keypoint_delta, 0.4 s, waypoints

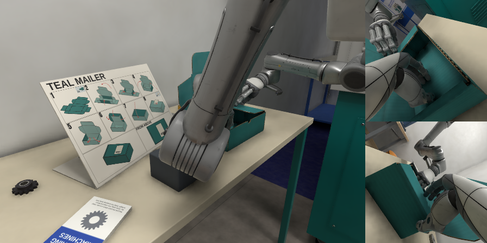R 229 284 937, -66 74 -10, -41 -48 -78, 63, tips 12 12 134, 25 92 135, 7 91 135, -11 90 131. L 136 352 797, -13 98 16, -72 2 -69, 31, tips 15 -27 134, 25 -74 135, 6 -74 135, -11 -75 131. Base. Camera 372, 0 36 93, 100 1 0

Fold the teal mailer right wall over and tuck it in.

R478506470540504540527545557t500508500i500494500m500498500r500495500 L502512500489498491502501503t500499500i502482503m500499500r500500500 B500500500
